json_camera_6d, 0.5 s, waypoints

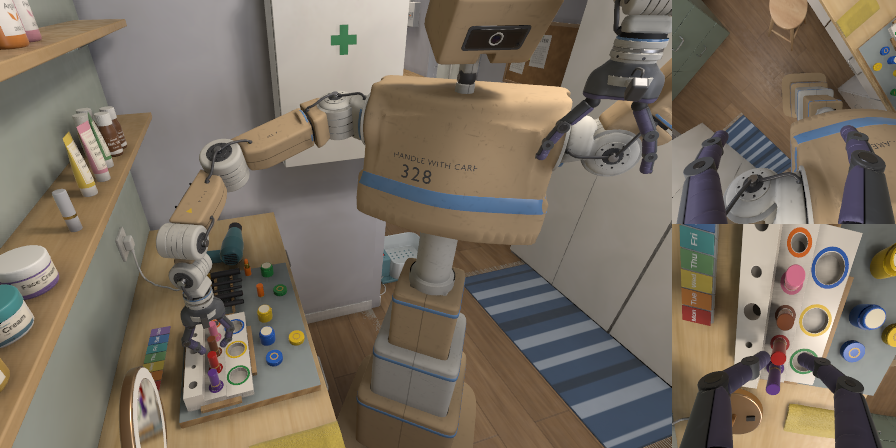R -296 291 873, 0 84 54, 91 -23 36, 31, tips 0 -24 146, 0 23 146. L 419 -107 594, 1 84 54, -93 -20 32, 126, tips 0 75 146, 0 -74 147. Base. Camera 1620, -1 -84 -54
{"right": {"position": [-0.296, 0.291, 0.873], "rotation": [-0.425, -0.488, 0.762, 0.905, -0.232, 0.356], "gripper": 0.031, "thumb": [0.000, -0.024, 0.146], "index": [0.000, 0.023, 0.146]}, "left": {"position": [0.419, -0.107, 0.594], "rotation": [-0.379, 0.505, -0.776, -0.925, -0.202, 0.321], "gripper": 0.126, "thumb": [0.000, 0.075, 0.146], "index": [0.000, -0.074, 0.147]}, "base": [0.000, 0.000, 0.000]}

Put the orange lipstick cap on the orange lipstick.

{"right": {"position": [-0.255, 0.173, 1.031], "rotation": [-0.150, -0.538, 0.830, 0.989, -0.087, 0.122], "gripper": 0.031, "thumb": [0.000, -0.024, 0.146], "index": [0.000, 0.024, 0.146]}, "left": {"position": [0.419, -0.108, 0.595], "rotation": [-0.379, 0.504, -0.776, -0.925, -0.202, 0.321], "gripper": 0.126, "thumb": [0.000, 0.075, 0.146], "index": [0.000, -0.074, 0.147]}, "base": [0.000, 0.000, 0.000]}
